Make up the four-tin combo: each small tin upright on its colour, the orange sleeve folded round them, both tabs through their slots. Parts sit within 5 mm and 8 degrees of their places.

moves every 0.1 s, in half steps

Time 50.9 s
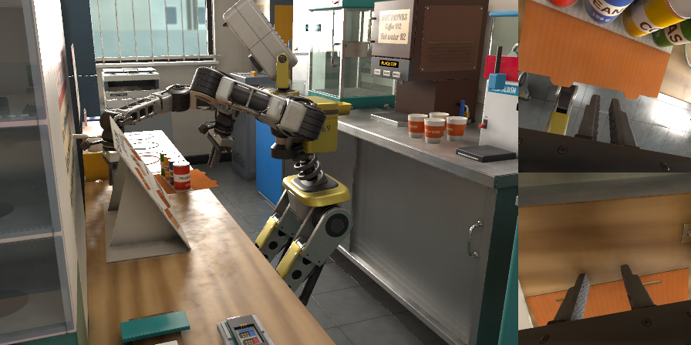C517 R380628630493600502453495588044e426562686 L457621666469594512458474587014e464540593

R498516500 L508574509502504500500
L502570502
L500558500500500500500
L500538498
L498518498
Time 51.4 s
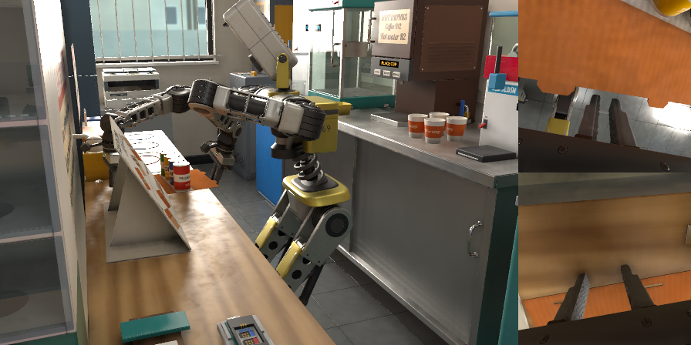C517 R380629630492600502453495588044e426563686 L458636666469594513459474587014e461549597

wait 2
L500500500
hold
R500502500
R507502503
R513502506500500498500
R513500506491500494500
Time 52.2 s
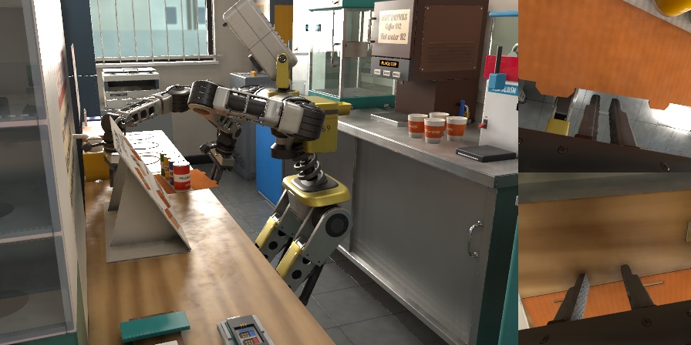C517 R381629630493600501453495588044e426563688 L457636666469594513459474587014e461550597

R507498505482500489500e496498533
R505494505477506488500
R507492505480510489500
R507496503493512497500
R505498503511512504500
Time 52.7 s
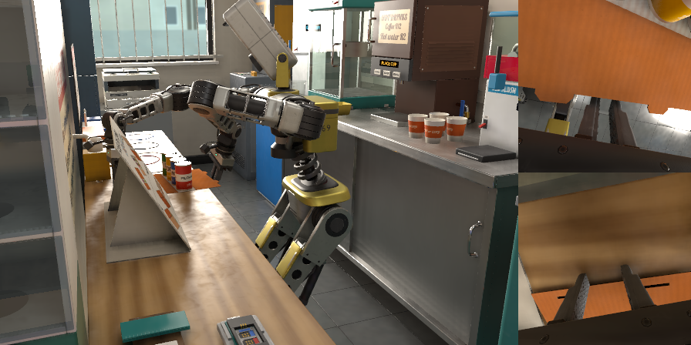C517 R382628631499599487459512590044e425563696 L457636666469594513459474587014e461550597

R506496499524508510500
R506496501530502511500
R505492503528496511500
R507488503520490509500
R507480503507486503500
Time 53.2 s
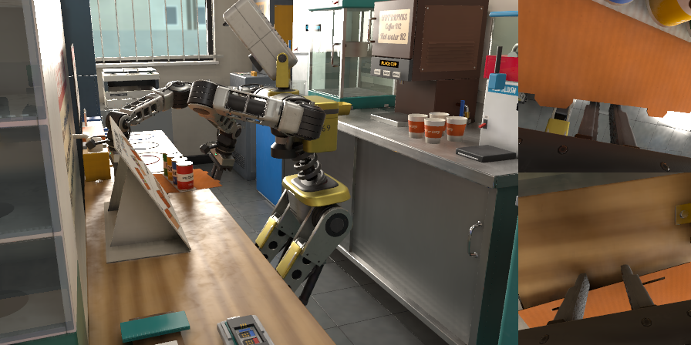C517 R384626631490599508459488590044e426559688 L457636666469594513459474587014e461550597

R507476503498486498500
R507468505489494494500 L498498500
R513460506486502492500 L498494498
R524448512486506492500 L495484497495502505500
R535438516491508494500 L493468497492504510500
